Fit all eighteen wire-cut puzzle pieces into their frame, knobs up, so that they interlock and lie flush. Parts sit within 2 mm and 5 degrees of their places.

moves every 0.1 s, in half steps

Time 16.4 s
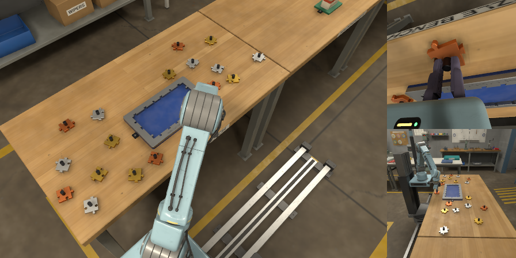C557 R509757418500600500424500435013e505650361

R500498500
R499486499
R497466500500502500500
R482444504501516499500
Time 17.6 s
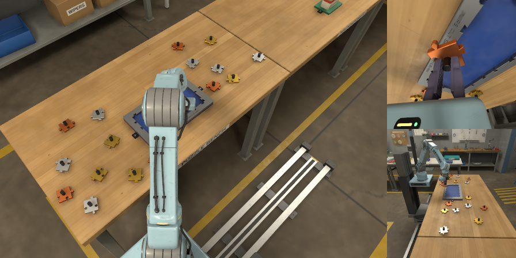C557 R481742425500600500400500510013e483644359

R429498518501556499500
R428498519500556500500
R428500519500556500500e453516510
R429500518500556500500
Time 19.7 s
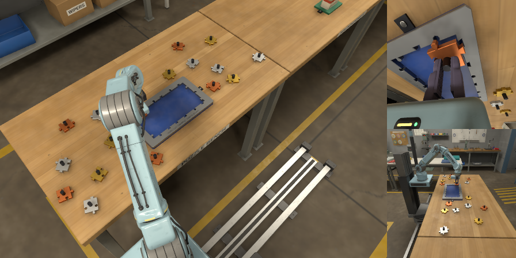C557 R443750433500600500445500584013e453657366

R500508500
R500508500
R500508500
R500508500
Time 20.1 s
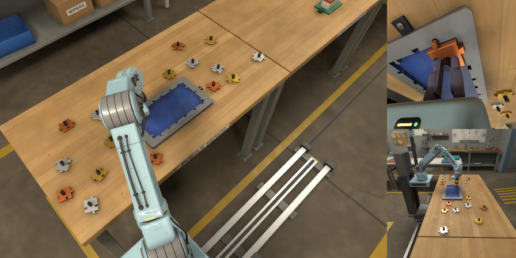C557 R443752434500600500445500584013e453658366

R501508499
R501508499
R500508500
R500508500
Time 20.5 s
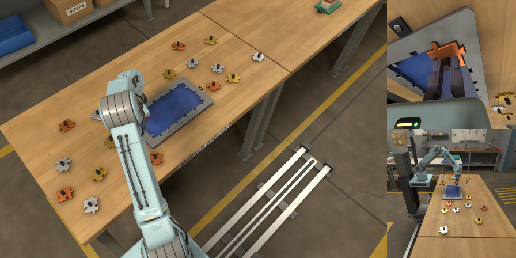C557 R443754433500600500445500584013e453659367

R500506500
R500506500
hold
hold
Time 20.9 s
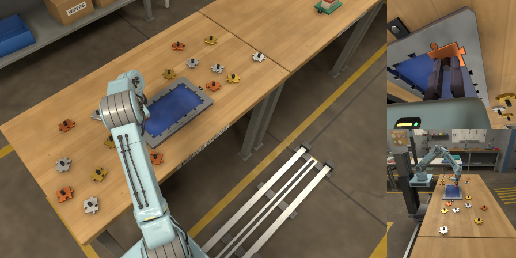C557 R443755434500600500445500584013e453659367

R500502500500500500513
hold
hold
hold
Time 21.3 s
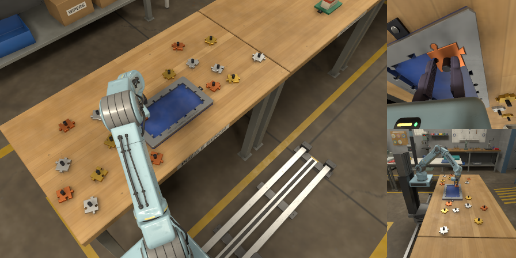C557 R443755434500600500445500584026e453659368

R500494500
R499482501
R490464504500498500500
R473448507500492500500
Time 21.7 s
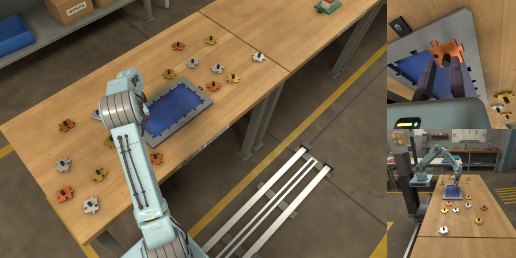C557 R443751434500600500445500583026e453658366

R453450508500486500500
R434468511500482500500
R421484512500478500500
R415494512500478500500
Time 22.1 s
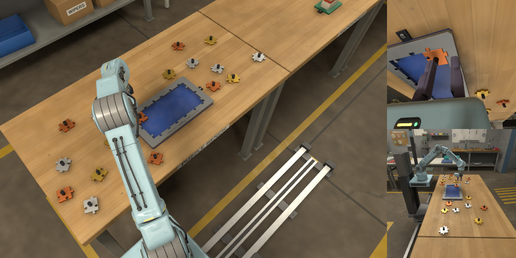C557 R429743436500600500434500575026e448659365

R415498512500478500500
R415502512500478500500
R415504512500478500500
R418504512500478500500
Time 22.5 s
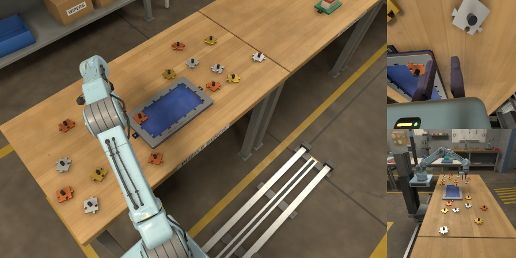C557 R410743438500600500422500563026e439667368

R428508511500482500500
R436512508501488501500
R452516506
R473516505
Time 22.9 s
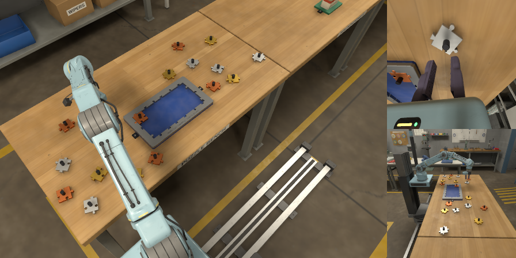C557 R396745440500600500417500555026e432677370

R490512502500500500500
hold
hold
hold
R503506497
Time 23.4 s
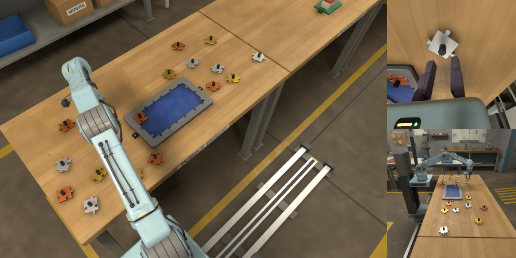C557 R395747440500600500417500555026e432679370

R507512493
R506522491
R503528494
R503532497
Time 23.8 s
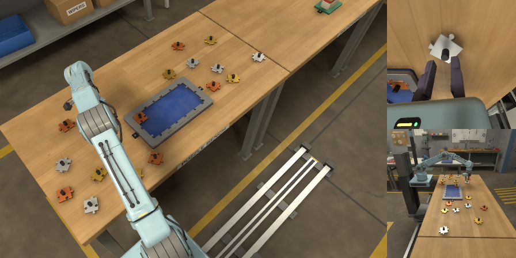C557 R396751439500600500417500555026e432678370

R504530496
R506522497
R506514497
hold
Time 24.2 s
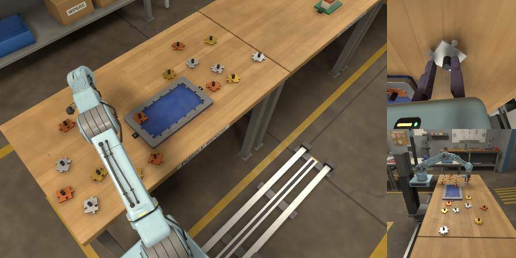C557 R397756438500600500417500555026e432679370

R500502500
R500502500500500500474
hold
hold
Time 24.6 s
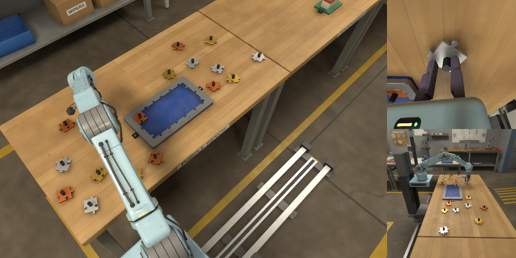C557 R397757438500600500417500555019e432679370

hold
hold
hold
R500496500
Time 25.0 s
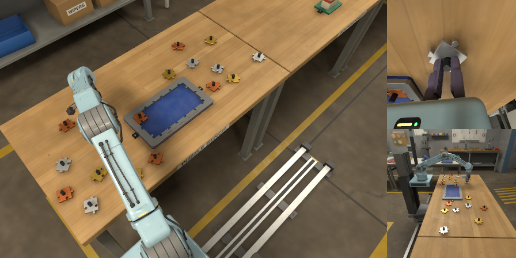C557 R397757438500600500417500555013e432679370

R500484500
R503468500500498500500
R520446497500494500500
R542432491500490500500
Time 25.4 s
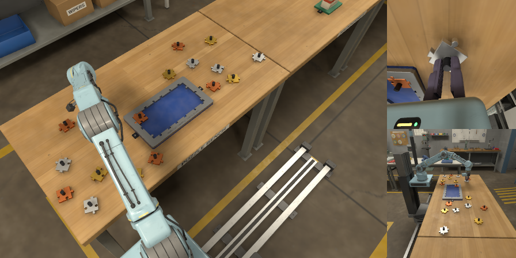C557 R400748438500600500415500553013e433675369

R566444484500484500500
R580466481500480500500
R590484479497476500500
R595492478497476500500e564450489
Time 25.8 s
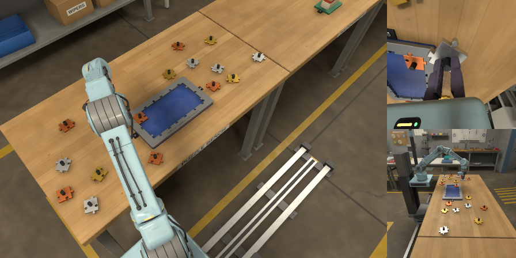C557 R418742434500600500408500538013e444661365

R596496479500476500500e564454489
R593496479500476500500e559460488
R592498478499476499500
R592498478500476500500
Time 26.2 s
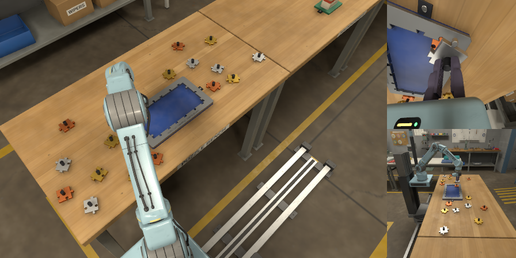C557 R439742429500600500402500521013e457652363

R595498478500476500500
R595498478500476500500
R593504479500478500500
R587510479500480500500
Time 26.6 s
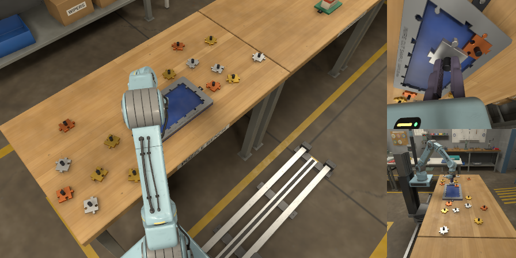C557 R460743424499600500400499503013e470646360

R566522484500486500500
R544532490
R523530494499498499500
R508520497
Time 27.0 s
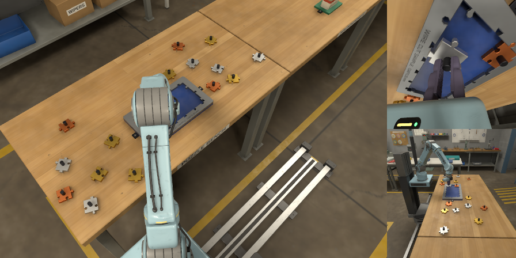C557 R468749423500600500400500498013e476646361

R500510500
hold
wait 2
R501500499
R503504500
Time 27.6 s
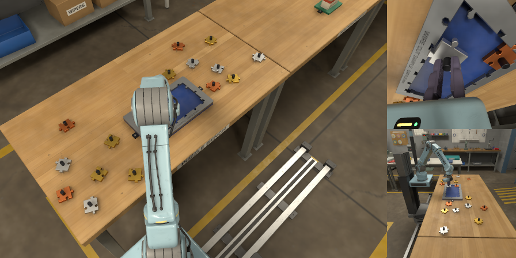C557 R468750423500600500400500498013e475647362

R503506500
R500508500
R500508500
R500510500
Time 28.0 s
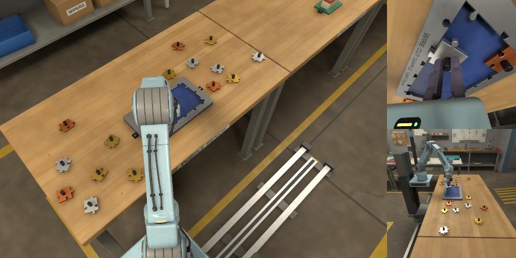C557 R468752423500600500400500499013e475648363

R500510500
R500508500
R500508500
R501508499
